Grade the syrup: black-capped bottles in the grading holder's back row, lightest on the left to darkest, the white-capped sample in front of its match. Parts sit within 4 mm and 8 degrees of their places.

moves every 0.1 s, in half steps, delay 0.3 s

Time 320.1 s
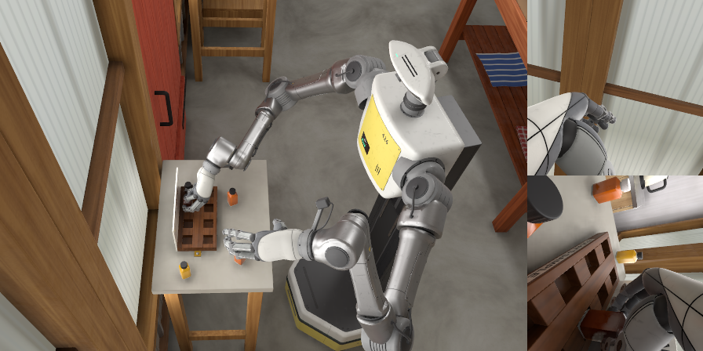C555 R451891492432573497506501400026t515531633i525573635m507572635r489546560e536849587 L504756394463566566591509541104t509510633i525388635m507387635r489387631e588801347

R501510502t498527490
R501510502t498527490
R502506501t498527490
Rt498527490
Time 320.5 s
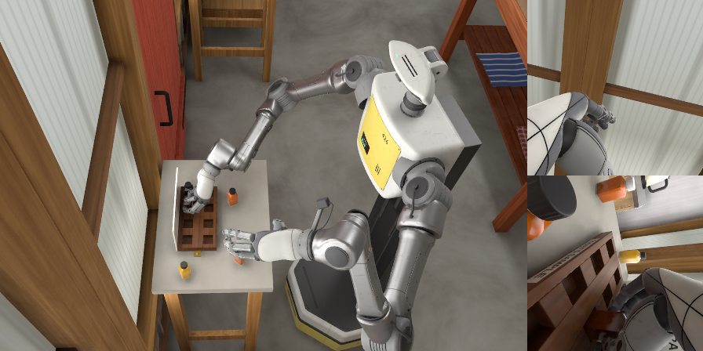C555 R451894492432573497506501400026t515531633i525573635m507572635r489546560e537850587 L504756394463566566591509541104t509510633i525388635m507387635r489387631e588801347

Rt498527490
Rt498527490
Rt498528490
Rt498517495i499492498m500492497
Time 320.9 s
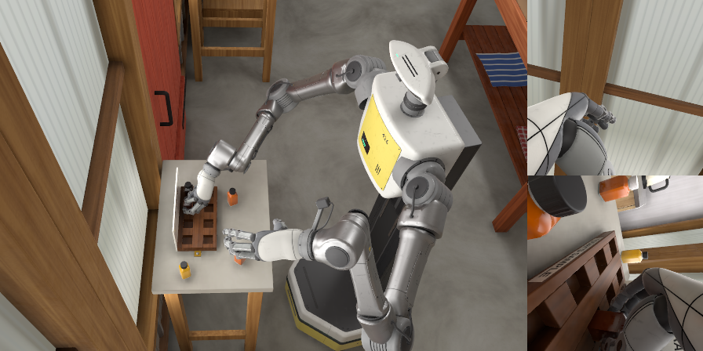C555 R451895492432573497506501400026t515530633i525572635m507572635r489546560e537850586 L504756394463566566591509541104t509510633i525388635m507387635r489387631e588801347

Rt500503500i500499500m500499500
R503500503t500499500i500501500m500501500
hold
R501500504i500501500m500501500
Rt500500499i500501500m500501500
R509490505t500497500i500504500m500503500
R528470505m500503500
R550452507500498500500i500502500
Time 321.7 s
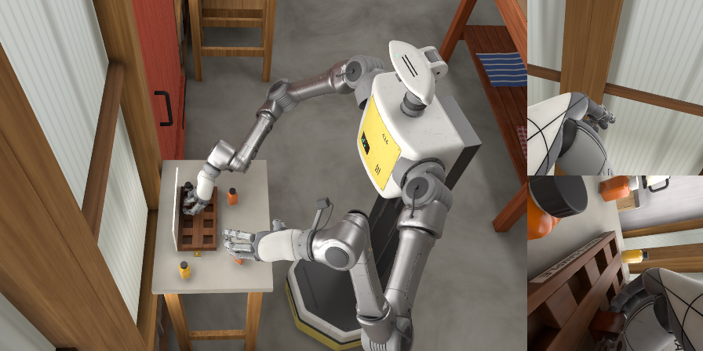C555 R451895492432573497506501400030t515528634i525574635m507574635r489546560e537850586 L504756394463566566591509541104t509510633i525388635m507387635r489387631e588801347

R572444515501492498500t500498500r500498504
R587448523499484498500i500499500r500497507
R595460532499474498500r500498508
R598474537499466496500r500499506
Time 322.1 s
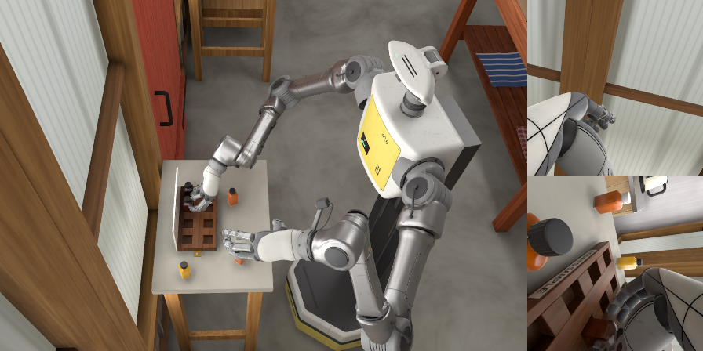C555 R456890493432573496506501400036t514525634i525578635m507577635r489546560e539850590 L504756394463566566591509541104t509510633i525388635m507387635r489387631e588801347

R597488539500462494500r500500504
R592496537499468496500i500501500
R575500530501478496500e519458546
R554502521501486496500r500500501e516476527
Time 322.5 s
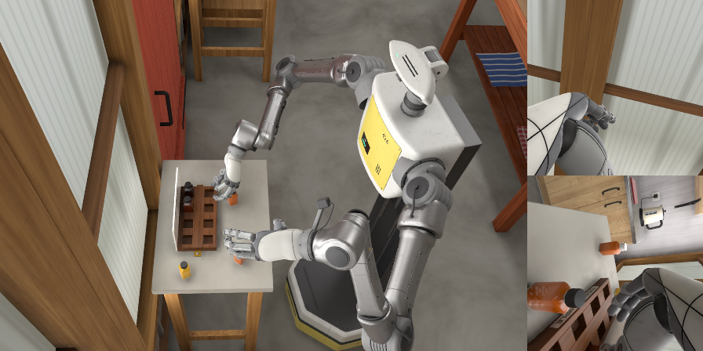C555 R477881499435574484524501403037t514524633i525577635m507577635r489543569e543840607 L504756394463566566591509541104t509510633i525388635m507387635r489387631e588801347

R527502509e505486514
R508502502e496494501
R500500500500500500500e494498498
hold
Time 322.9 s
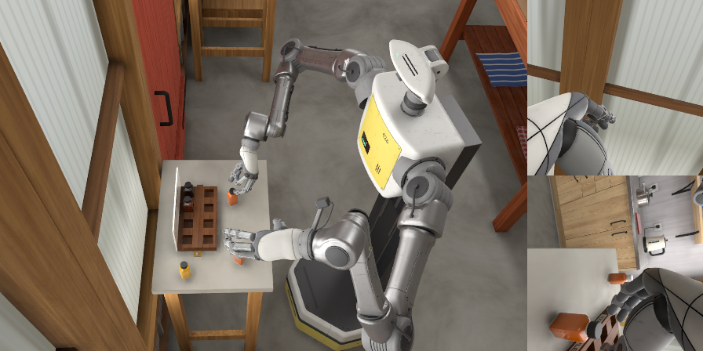C555 R494881505441576473541500409037t514524633i525578635m507577635r489543571e547830619 L504756394463566566591509541104t509510633i525388635m507387635r489387631e588801347

hold
hold
hold
R504498501
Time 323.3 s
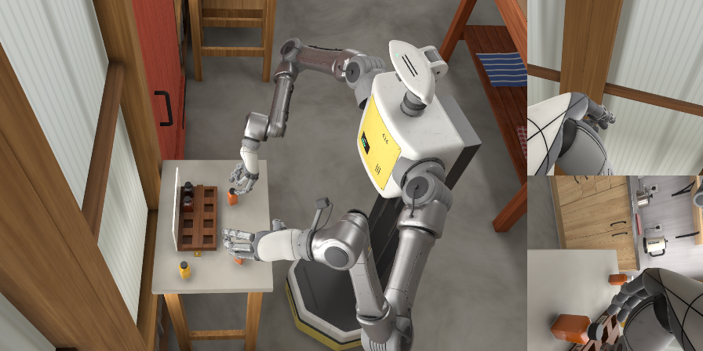C555 R493881505441576473541500409037t514524633i525578635m507577635r489543571e547830619 L504756394463566566591509541104t509510633i525388635m507387635r489387631e588801347

R504498501
hold
hold
R496518499t499496500i500504500m500504500
